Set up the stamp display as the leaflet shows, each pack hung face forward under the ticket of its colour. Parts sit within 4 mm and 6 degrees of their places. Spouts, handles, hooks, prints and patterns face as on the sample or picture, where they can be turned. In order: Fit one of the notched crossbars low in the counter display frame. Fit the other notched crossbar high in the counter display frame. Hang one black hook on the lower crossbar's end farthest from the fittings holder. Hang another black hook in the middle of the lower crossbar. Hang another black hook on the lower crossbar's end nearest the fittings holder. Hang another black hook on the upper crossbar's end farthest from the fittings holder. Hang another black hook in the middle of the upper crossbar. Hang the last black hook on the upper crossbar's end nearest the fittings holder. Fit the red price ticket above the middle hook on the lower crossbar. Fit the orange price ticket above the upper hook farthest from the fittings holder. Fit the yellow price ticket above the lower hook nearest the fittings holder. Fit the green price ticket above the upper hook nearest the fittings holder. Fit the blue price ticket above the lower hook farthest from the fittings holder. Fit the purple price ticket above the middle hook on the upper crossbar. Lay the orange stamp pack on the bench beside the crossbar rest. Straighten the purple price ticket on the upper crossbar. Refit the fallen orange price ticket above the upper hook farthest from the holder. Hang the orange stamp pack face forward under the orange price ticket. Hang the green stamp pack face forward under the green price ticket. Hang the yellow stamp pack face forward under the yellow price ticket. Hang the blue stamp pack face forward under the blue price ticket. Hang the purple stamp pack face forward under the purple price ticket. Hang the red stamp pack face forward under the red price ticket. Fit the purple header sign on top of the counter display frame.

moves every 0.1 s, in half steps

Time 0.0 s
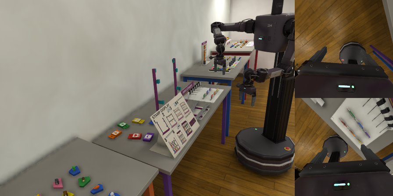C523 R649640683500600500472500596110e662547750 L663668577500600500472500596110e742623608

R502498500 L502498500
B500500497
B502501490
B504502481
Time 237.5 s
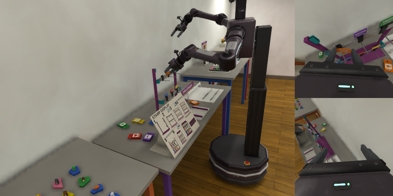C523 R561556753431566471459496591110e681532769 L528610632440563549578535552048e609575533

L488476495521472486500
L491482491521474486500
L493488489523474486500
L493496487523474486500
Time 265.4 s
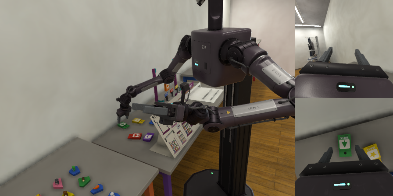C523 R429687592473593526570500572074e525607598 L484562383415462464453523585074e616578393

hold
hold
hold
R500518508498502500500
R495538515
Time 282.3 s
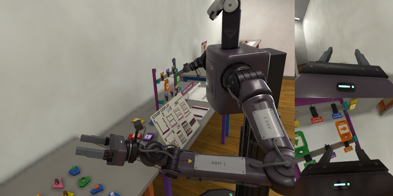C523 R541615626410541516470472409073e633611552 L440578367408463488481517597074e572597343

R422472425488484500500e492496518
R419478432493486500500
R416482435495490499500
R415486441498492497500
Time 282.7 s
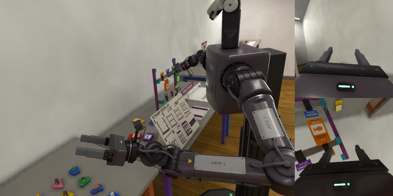C523 R524611613410543507478467408073e630611556 L440578367408463488481517597074e572597343

R411488446500494496500
R408494449501496495500e454510545
R407496452503498494500e447508547
R408502457505500493500
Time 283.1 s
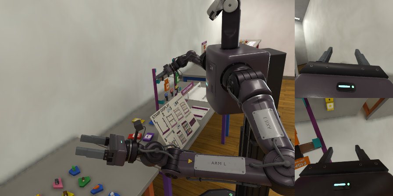C523 R501610600412548504479470407073e621612566 L440578367408463488481517597074e572597343

R407510459507500492500
R408524465507500489500
R411538471508502486500
R418556478506504483500
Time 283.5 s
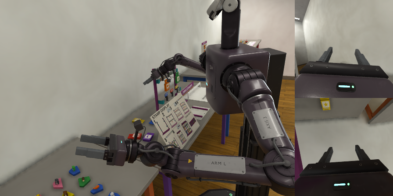C523 R480617593417556508476477406073e608607579 L440578367408463488481517597074e572597343

R426570485505504481500
R439584494505504481500
R451592503504506479500
R462600510501506478500
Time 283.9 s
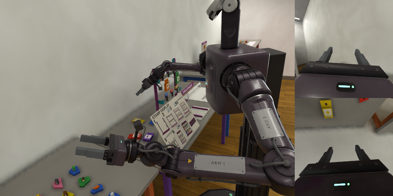C523 R467636592427568513469484406073e594598589 L440578367408463488481517597074e572597343

R471604514501506478500
R481606518504508479500
R486606524504508479500e442526492
R492606526501508478500e447550477
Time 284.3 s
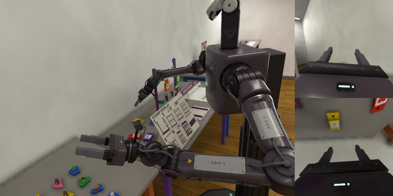C523 R462659597441578518461492408073e581597592 L440578367408463488481517597074e572597343

R497608523500506479500e448554470
R499604522501506481500e451548468
R503598521501506481500e453542467
R504576519501506486500
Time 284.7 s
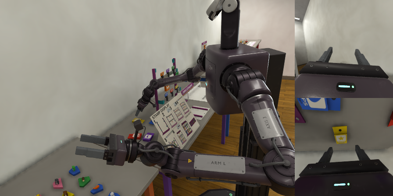C523 R461682602454586521456498410073e571607585 L440578367408463488481517597074e572597343

R504554514501504490500
R504528507501502495500
hold
hold
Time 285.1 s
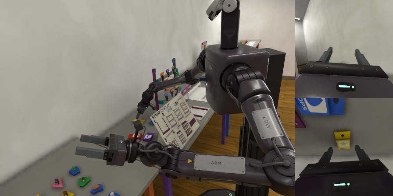C523 R462687603457588522455500411073e567609582 L440578367408463488481517597074e572597343

hold
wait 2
L503500498
L502500496
L502498496
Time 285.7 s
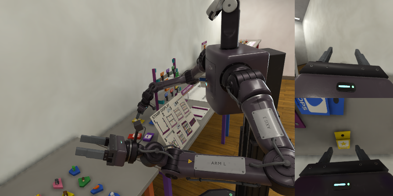C523 R462687603457588522455500411073e567609582 L440578366408463488481517597074e573597343

hold
hold
hold
R492516507
R484536512
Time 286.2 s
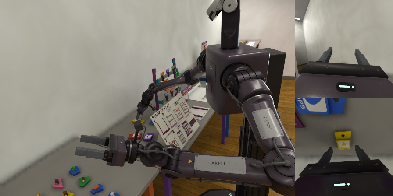C523 R460690604457588522455500411073e566610582 L440578366408463488481517597074e572597343

R481542511500502500500
R481536511
R484530509
R490524506
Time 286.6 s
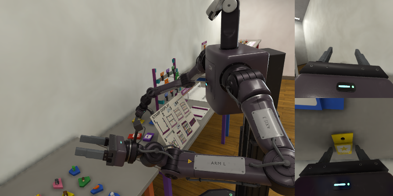C523 R456698607457588522454500411073e558612577 L440578366408463488481517597074e572597343

R495512503
hold
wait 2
R502498499500500500478
hold
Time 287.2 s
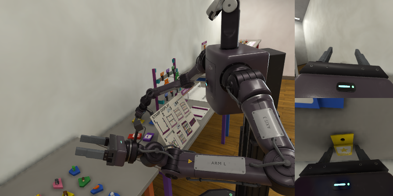C523 R455699607457588522454500411073e557613576 L440578366408463488481517597074e573597343

hold
R504498500
hold
hold
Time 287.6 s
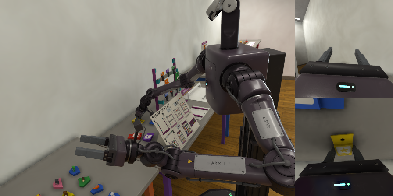C523 R456699607457588522454500411053e557613576 L440578366408463488481517597074e573597343

hold
hold
R503464498498500501500
R509430495498504504500
R526414485492514509500
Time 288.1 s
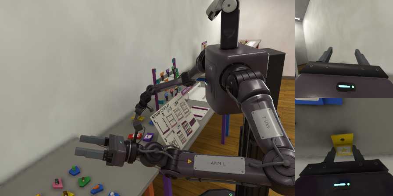C523 R457690606456587522452498412052e560611579 L440578366408463488481517597074e573597343

R541414471485522514500e570488529
R548416467482526517500e576490523
R549424469481528518500
R550430471481528518500
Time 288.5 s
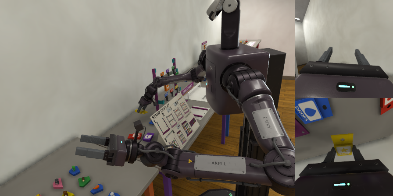C523 R467672599449584520437479425052e577607585 L440578366408463488481517597074e573597343

R551432473481528518500e569488506
R554432473480528517500e570496496
R556434477479528515500e566506487
R556438481478528518500
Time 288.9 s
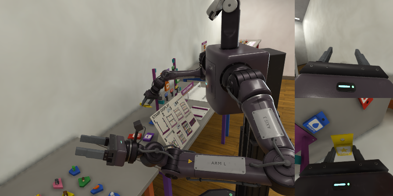C523 R477659594443580519428463441052e593606585 L440578366408463488481517597074e572597343

R558440485477528516500
R563442489477528516500
R564444495477528516500
R567450500476526514500
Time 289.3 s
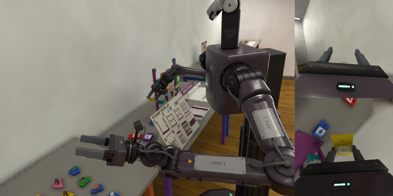C523 R492645592437575518424444467052e608610577 L440578366408463488481517597074e572597343

R570454505475526512500
R574460512474526511500
R577466520471526510500
R577476529471524510500e552490465
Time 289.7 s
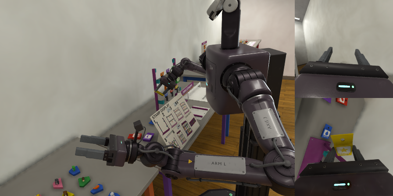C523 R508637595434573515425434495052e618613567 L440578366408463488481517597074e572597343

R576484535471524510500e552484465
R572496539472524512500e539498459
R564506542472524512500
R558512540473524513500
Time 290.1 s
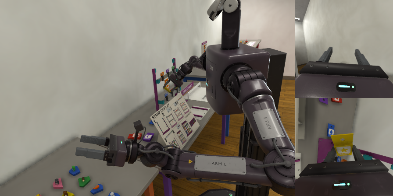C523 R522636603430570512433429522052e628612558 L440578366408463488481517597074e572597343

R554516541475526512500
R549522541476526514500
R546524540476526514500
R544524539478526513500
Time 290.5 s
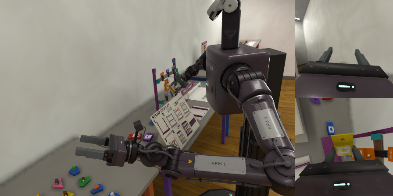C523 R532641611426566513445429545052e630615550 L440578366408463488481517597074e572597343

R541526539478526513500
R540528537478528513500
R540528537478528513500
R538528538478526513500
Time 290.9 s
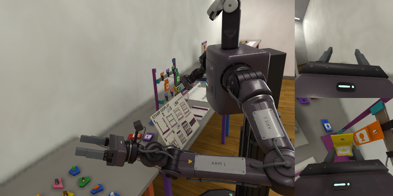C523 R541648621422560519466436569052e630618544 L440578366408463488481517597074e572597343

R536528537477526516500
R536530537479528515500
R536530537478528513500
R536532537478528513500
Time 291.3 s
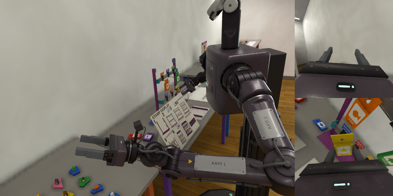C523 R549654629421555525489447584052e628621542 L440578366408463488481517597074e572597343

R534532538479528515500
R533534536479528515500
R533534536478528513500
R534534538478528513500
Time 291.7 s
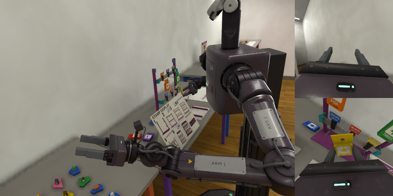C523 R556662637421552533513462592052e624623542 L440578366408463488481517597074e572597343

R534534538480528514500
R534536538480528514500
R535538540479528515500
R535538540479528515500
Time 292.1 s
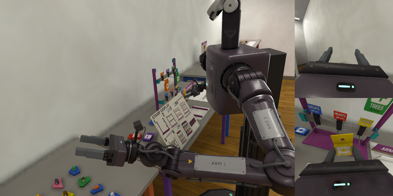C523 R563670646423549541536480591052e621625544 L440578366408463488481517597074e572597343

R535540540479528512500
R530538540479526512500
R521536541482524513500
R504526539487518510500
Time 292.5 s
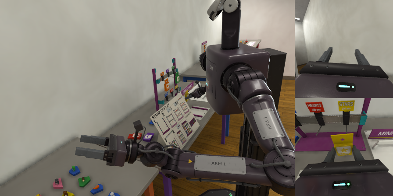C523 R568679655427548548554497584052e617626549 L440578366408463488481517597074e572597343

R489516532491510505500
R489506520
R497500506500502500500
hold
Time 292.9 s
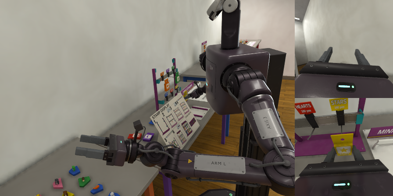C523 R566680659428548549557500582052e614625554 L440578366408463488481517597074e572597343

hold
R494498501502500503500
R487502505504502507500
R479504512e477506509
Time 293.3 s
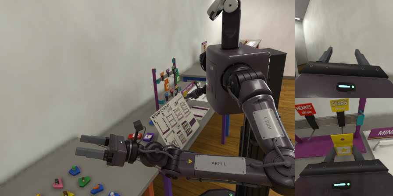C523 R564681659427546551557500582052e613626553 L440578366408463488481517597074e572597343

R477504516
R474502520501500502500
R476502519
R479502515
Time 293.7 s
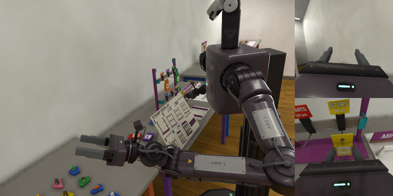C523 R558681664426545551557500582052e608626558 L440578366408463488481517597074e572597343

R484504512
R491502505
hold
hold
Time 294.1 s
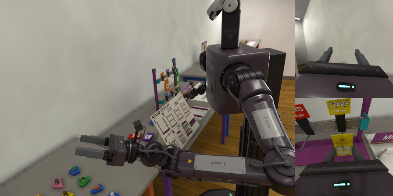C523 R556682665427545551557500582052e607626560 L440578366408463488481517597074e572597343

hold
R502500499500500500521
hold
hold
hold
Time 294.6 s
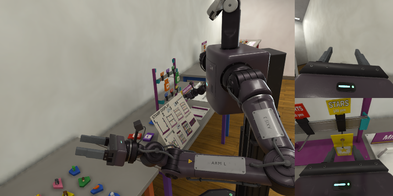C523 R556682665427545551557500582052e607626560 L440578366408463488481517597074e572597343

hold
hold
hold
hold
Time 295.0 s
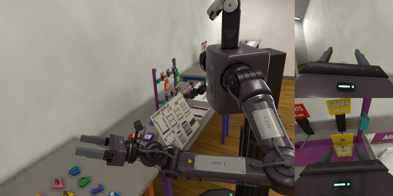C523 R556682665427545551557500582073e607626560 L440578366408463488481517597074e572597343

hold
hold
R529478478
R548456456503498501500
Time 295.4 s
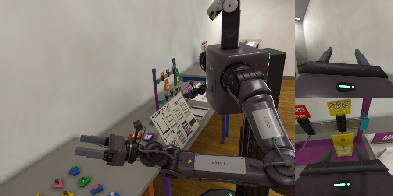C523 R558681663427545551557500582073e609626557 L440578367408463488481518597074e572597343

R536434438511492503500
R505418432517484506500
R472410428525478507500
R451404427530474508500e503516445
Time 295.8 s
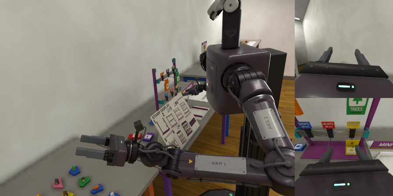C523 R560664649420537548549491587073e616629542 L440578366408463488481517597074e572597343

R443402427533472509500e497514455
R442402428533472509500
R440406429534470510500
R443410429534470510500
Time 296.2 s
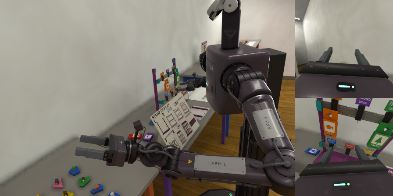C523 R547643633410521538531471591073e615631534 L440578366408463488481517597074e572597343

R445416433534470510500
R446418434534470510500
R448422435533472509500e513492502
R448426435533472509500e515490505
